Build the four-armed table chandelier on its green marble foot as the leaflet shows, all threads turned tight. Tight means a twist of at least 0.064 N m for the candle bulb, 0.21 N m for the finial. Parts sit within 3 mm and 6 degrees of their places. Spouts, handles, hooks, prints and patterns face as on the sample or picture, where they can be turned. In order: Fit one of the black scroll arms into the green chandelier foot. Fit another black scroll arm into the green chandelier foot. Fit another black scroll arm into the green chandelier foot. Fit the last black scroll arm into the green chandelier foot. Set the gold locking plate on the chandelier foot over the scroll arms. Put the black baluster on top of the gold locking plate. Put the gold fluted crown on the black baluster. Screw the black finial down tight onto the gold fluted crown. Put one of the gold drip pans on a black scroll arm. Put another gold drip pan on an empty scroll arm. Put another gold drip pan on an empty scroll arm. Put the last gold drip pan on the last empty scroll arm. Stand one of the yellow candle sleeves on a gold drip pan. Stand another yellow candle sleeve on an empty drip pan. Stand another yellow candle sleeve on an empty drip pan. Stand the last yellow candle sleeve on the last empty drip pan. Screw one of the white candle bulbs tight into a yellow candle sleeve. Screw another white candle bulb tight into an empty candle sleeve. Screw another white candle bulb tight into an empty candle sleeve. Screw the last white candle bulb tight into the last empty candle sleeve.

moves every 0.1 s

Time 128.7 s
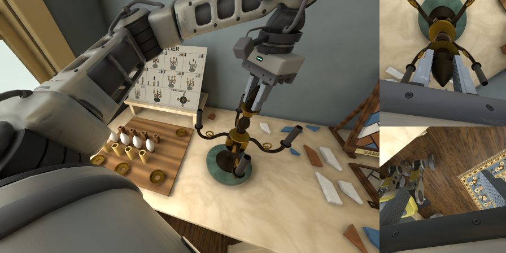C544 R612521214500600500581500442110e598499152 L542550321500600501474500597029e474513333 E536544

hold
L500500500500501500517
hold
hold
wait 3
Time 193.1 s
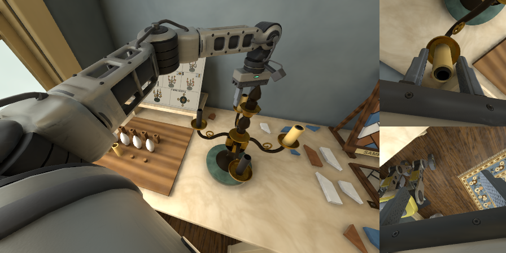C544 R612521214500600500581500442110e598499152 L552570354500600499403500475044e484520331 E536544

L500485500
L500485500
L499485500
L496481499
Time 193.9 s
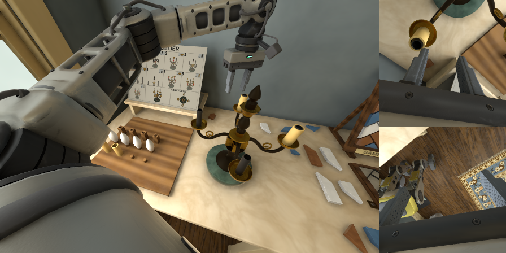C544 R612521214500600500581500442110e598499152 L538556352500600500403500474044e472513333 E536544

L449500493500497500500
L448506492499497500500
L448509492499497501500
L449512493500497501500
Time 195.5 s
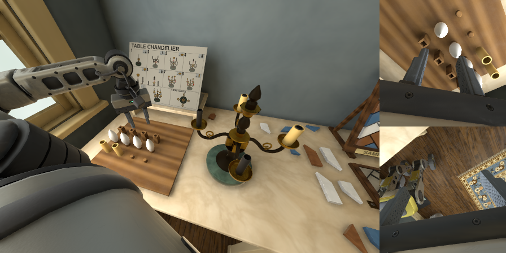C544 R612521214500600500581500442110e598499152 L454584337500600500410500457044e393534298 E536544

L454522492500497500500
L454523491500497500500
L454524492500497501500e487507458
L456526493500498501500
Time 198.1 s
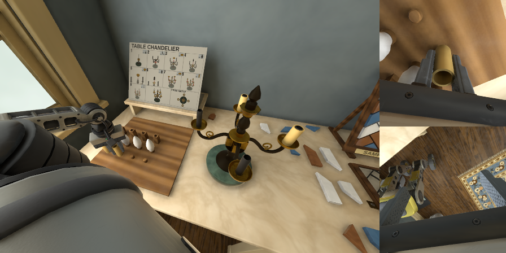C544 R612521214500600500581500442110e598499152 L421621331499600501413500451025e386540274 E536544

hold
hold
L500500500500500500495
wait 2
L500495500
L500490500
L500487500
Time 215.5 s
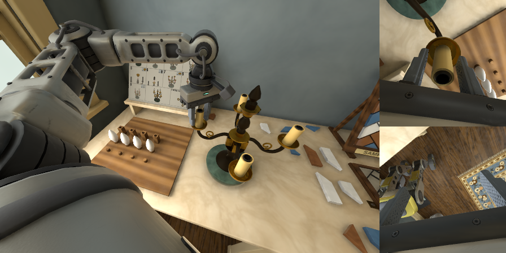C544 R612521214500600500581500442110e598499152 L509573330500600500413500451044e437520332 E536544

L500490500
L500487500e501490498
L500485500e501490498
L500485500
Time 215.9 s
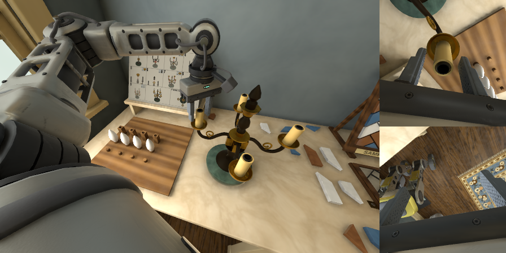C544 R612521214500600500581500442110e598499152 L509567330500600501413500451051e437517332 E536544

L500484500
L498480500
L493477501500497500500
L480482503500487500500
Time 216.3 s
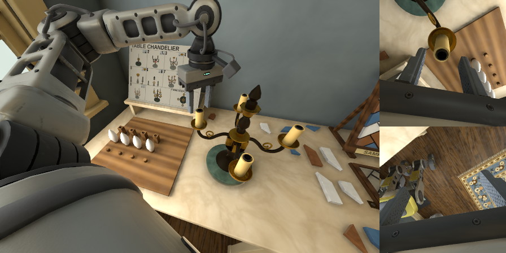C544 R612521214500600500581500442110e598499152 L507558331500600501414500449051e436514331 E536544

L467490504500476501500
L463502504500470500500
L466512504500467500500
L470516504500466501500
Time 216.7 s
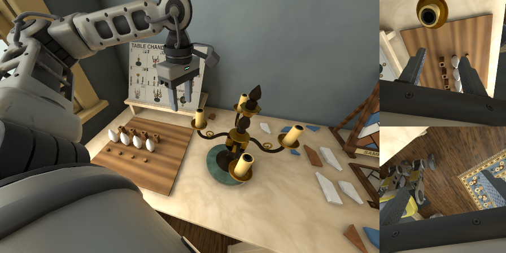C544 R612521214500600500581500442110e598499152 L493558332500600501443500418051e422518326 E536544

L472517504500466501500
L474517503500466500500
L475517503500466500500
L476518503500466500500
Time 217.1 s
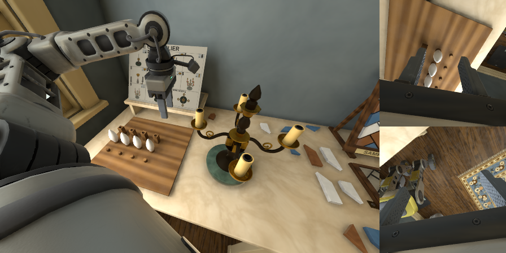C544 R612521214500600500581500442110e598499152 L482565333499600500485500401051e412524319 E536544

L477518503500466500500
L479520502500466500500
L480522502500466500500
L480523502500466500500
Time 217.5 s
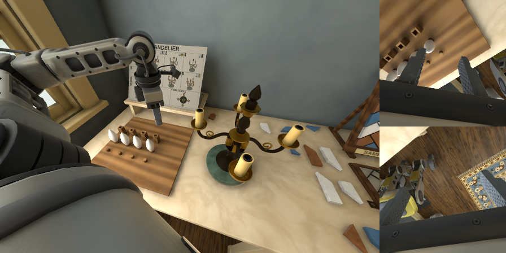C544 R612521214500600500581500442110e598499152 L471575334500600500543500410051e403530312 E536544

L480524503500466500500
L480525503500466500500
L479527503500466500500
Re500500499 L480532502500467500500e488509482
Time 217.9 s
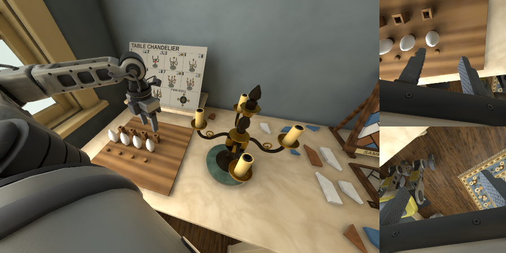C544 R612521214500600500581500442110e598499152 L462586335500600500583500444051e397533304 E536544

L481534502500469500500
L488528502500480500500
L494520500500491500500
L499510500501497500500
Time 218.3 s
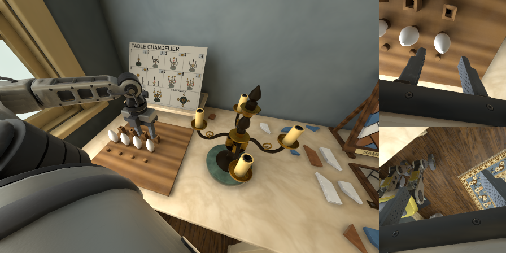C544 R612521214500600500581500442110e598499152 L457598336500600499596500472051e395535300 E536544

hold
hold
hold
L500505501
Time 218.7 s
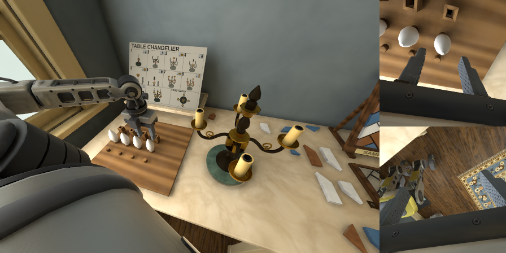C544 R612521214500600500581500442110e598499152 L456600336500600500596500474051e394535300 E536544

L499512500500501500500
L499519500
L500524500
L500527500
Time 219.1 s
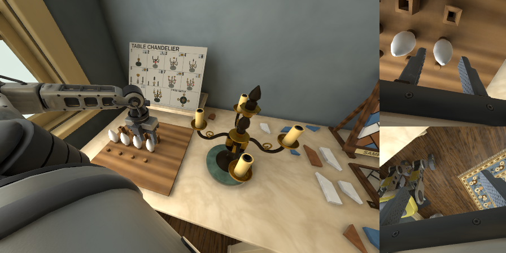C544 R612521214500600500581500442110e598499152 L456609336500600500596500473051e395535301 E536544

L500526500
L500523500
L500520500
L500515500
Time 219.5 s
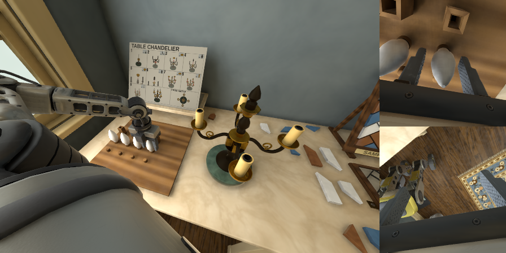C544 R612521214500600500581500442110e598499152 L456619336500600500596500473051e398534305 E536544

L500510500
L500506500
hold
hold
hold
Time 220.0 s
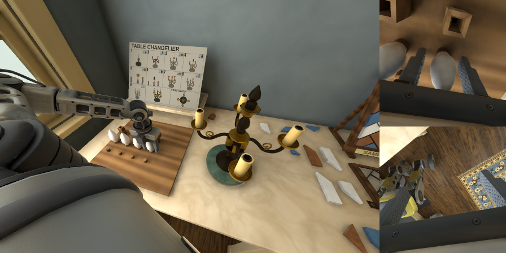C544 R612521214500600500581500442110e598499152 L456622336500600500596500473051e399534306 E536544

L500499500500500500477
hold
L500500500
hold
hold
L500500500500500500494
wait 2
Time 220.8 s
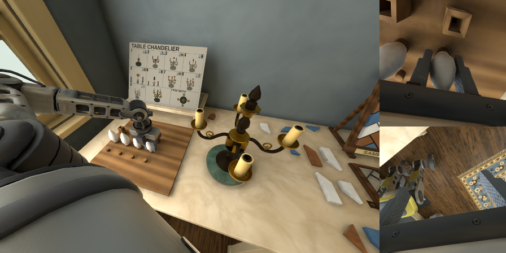C544 R612521214500600500581500442110e598499152 L456621336500600500596500473033e399534306 E536544

L500495500
L500489500
L500486500
L501484500
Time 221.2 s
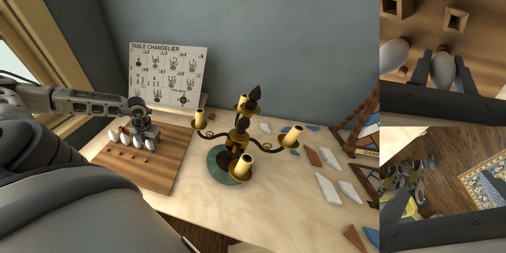C544 R612521214500600500581500442110e598499152 L456617336500600500596500473033e397534304 E536544

L505479497
L512474494500499500500
L522468490500495500500
L530464486500492500500
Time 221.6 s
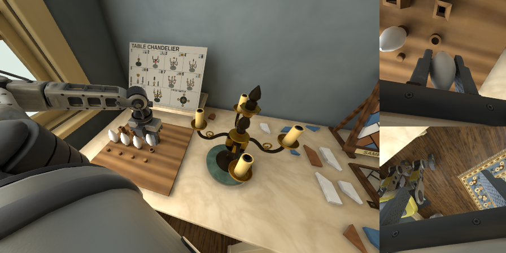C544 R612521214500600500581500442110e598499152 L462606333500600500597500476033e398534304 E536544

L534464484500490500500
L536466483499488500500
L538467483499487500500
L539467483500487500500
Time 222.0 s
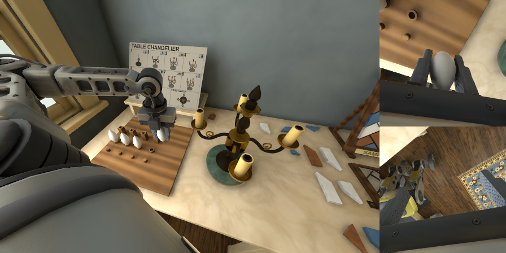C544 R612521214500600500581500442110e598499152 L475592327500600500600500491033e406530315 E536544

L539468482500486500500e536480528
L539468482499484500500e537475525
L539468483499484500500
L539469483500484499500
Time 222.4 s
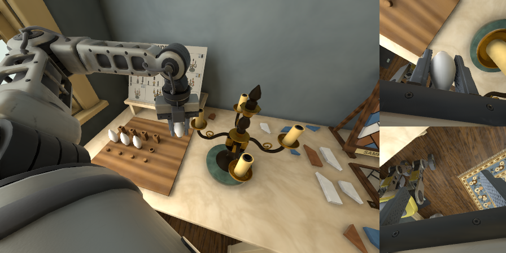C544 R612521214500600500581500442110e598499152 L495575319499600500599501516033e423520327 E536544

L540469483500483499500
L540470483499483500500
L542470485500483500500
L543471486500483499500
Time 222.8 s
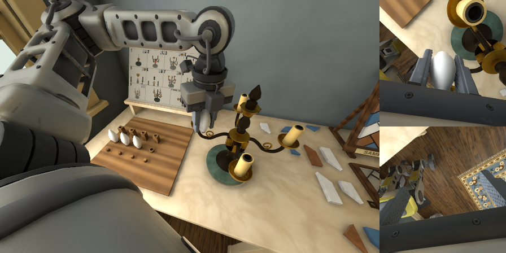C544 R612521214500600500581500442110e598499152 L513562312500600500591500541033e444509332 E536544

L544473488500484499500e545474496
L545474490500484499500
L547477492500484500500
L549480495500485500500
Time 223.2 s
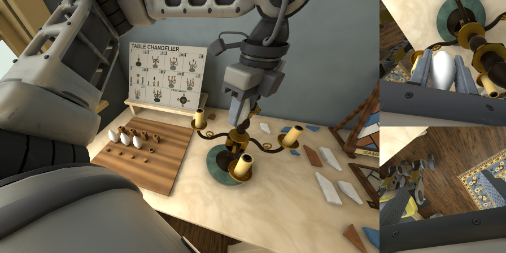C544 R612521214500600500581500442110e598499152 L533551307500600500578500562033e465499329 E536544

L550483499500485499500
L551487502500486499500
L552491504500487499500
L552496506500488499500
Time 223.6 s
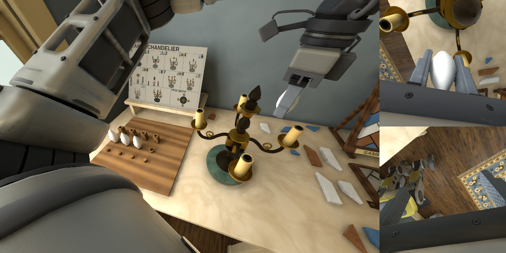C544 R612521214500600500581500442110e598499152 L553545308500600500565500576033e486496322 E536544

L550503509501489500500
L545511510501491500500
L530515507501495499500
L514516505501498499500
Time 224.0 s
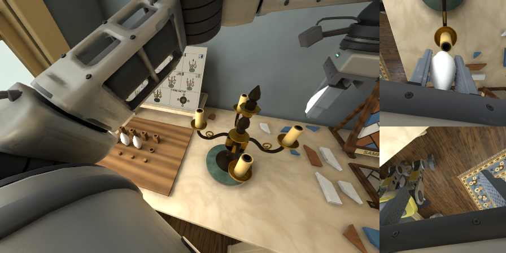C544 R612521214500600500581500442110e598499152 L575548311500600500552500585033e503501313 E536544

L504510503500499499500
L501504501
hold
hold
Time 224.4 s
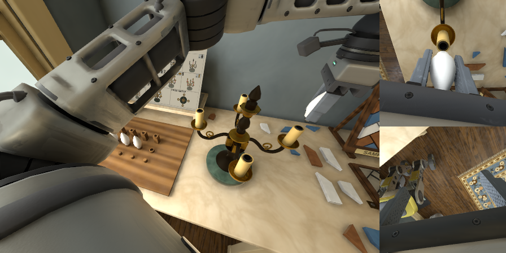C544 R612521214500600500581500442110e598499152 L576550312501600500551500586033e504502313 E536544

L499505501
L499511501
L499514501
L500514501
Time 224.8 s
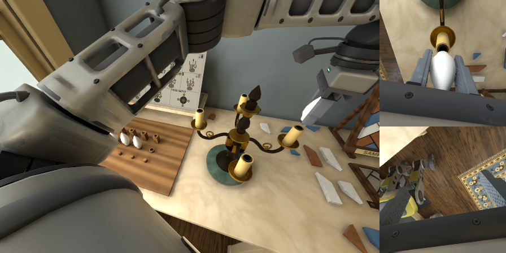C544 R612521214500600500581500442110e598499152 L576553312500600500551500586033e504504315 E536544

L500511501
L500507500
L499503500
hold
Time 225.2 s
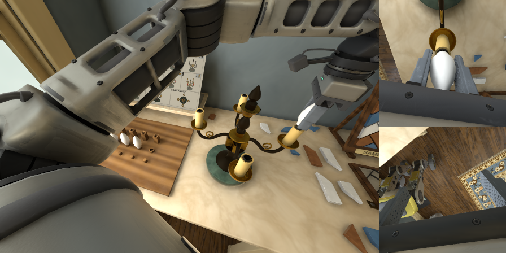C544 R612521214500600500581500442110e598499152 L576558312500600500551500586033e504505315 E536544

hold
hold
L500500500500522500500
L500500500500544500500
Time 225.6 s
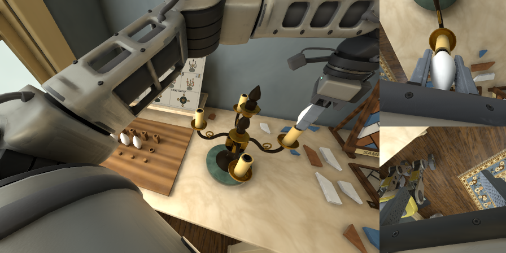C544 R612521214500600500581500442110e598499152 L576558312500600500562500578033e504506316 E536544

L500500500500551500500
L500500500501551500500
L499500500501551500500
L499500500500551500500
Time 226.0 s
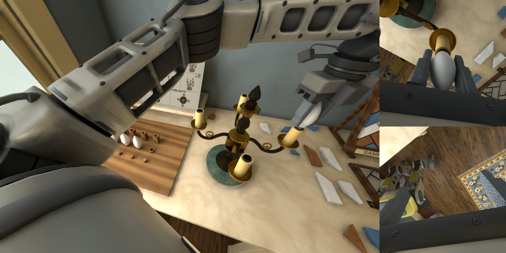C544 R612521214500600500581500442110e598499152 L576558312500600500600500502033e504508317 E536544

L499500500500551500500
L499500500500551500500
L499500500500551500500
L499500500501551500500
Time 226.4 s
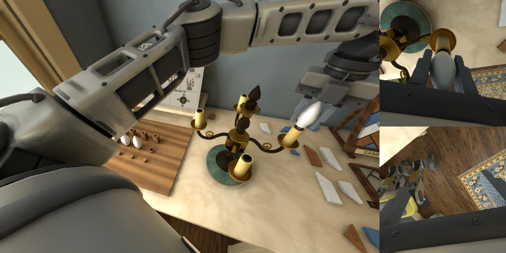C544 R612521214500600500581500442110e598499152 L576558312500600500572500431033e504510317 E536544

L499500501501551500500
L499500501500551500500
L499500501501550500500
L499500501501550500500
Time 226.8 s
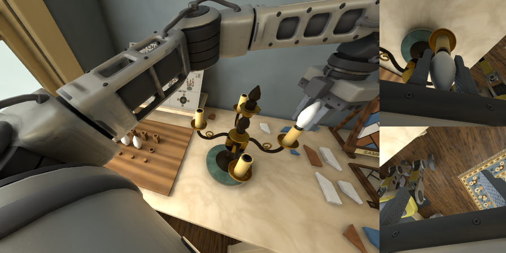C544 R612521214500600500581500442110e598499152 L576558312501600500503500400033e504512318 E536544

L499500501501551501500
L499500501501551500500
L499500501501551500500
L499500501501551500500
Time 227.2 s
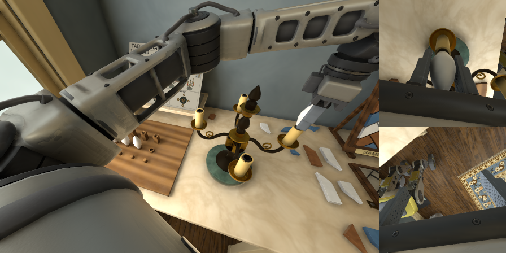C544 R612521214500600500581500442110e598499152 L576558312501600500439500420033e505514318 E536544

L499500501501551500500
L499500501501551500500
L499500501501551500500
L499500501500547500500
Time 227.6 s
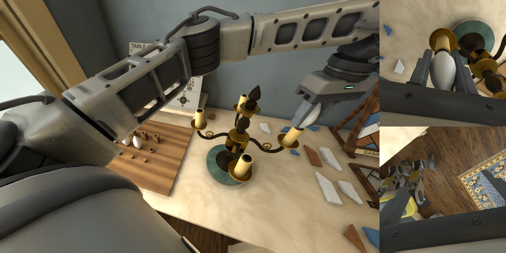C544 R612521214500600500581500442110e598499152 L576558312500600500401500486033e505515319 E536544

L499500501500529500500
hold
hold
L499500501500500500500
